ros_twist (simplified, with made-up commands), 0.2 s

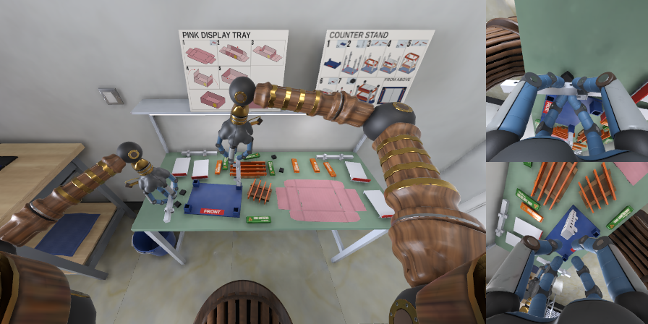R 623 45 282, 5 15 -99, -99 16 -3, 34, tips 0 -26 179, 27 0 179, 0 27 179, -27 0 178. L 548 358 75, -8 -26 -96, 49 83 -26, 23, tips 0 28 177, 25 5 176, -5 -15 177, -19 -3 173. Base. Head 0 46. Camera 117 3 765, 69 0 -72, 0 -100 0

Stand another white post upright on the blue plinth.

right_twist: {linear: {x: -0.188, y: 0.175, z: -0.004}, angular: {x: 0.99, y: -0.29, z: -0.72}}
right_gripper: {position: 0.034}
right_thumb: {thumb_x: 0.000, thumb_y: 0.000, thumb_z: 0.000}
right_index: {index_x: 0.000, index_y: 0.000, index_z: 0.000}
right_middle: {middle_x: 0.000, middle_y: 0.000, middle_z: 0.000}
right_ring: {ring_x: 0.000, ring_y: 0.000, ring_z: 0.000}
left_twist: {linear: {x: 0.030, y: -0.160, z: 0.118}, angular: {x: -0.51, y: 0.69, z: 0.92}}
left_gripper: {position: 0.008}
left_thumb: {thumb_x: 0.000, thumb_y: -0.008, thumb_z: -0.008}
left_index: {index_x: -0.019, index_y: 0.000, index_z: -0.009}
left_middle: {middle_x: 0.005, middle_y: 0.015, middle_z: -0.010}
left_ring: {ring_x: 0.014, ring_y: 0.001, ring_z: -0.010}
cmd_vel: {linear: {x: 0.000, y: 0.000}, angular: {z: 0.00}}
head: {pan: 0.00, tilt: 0.00}
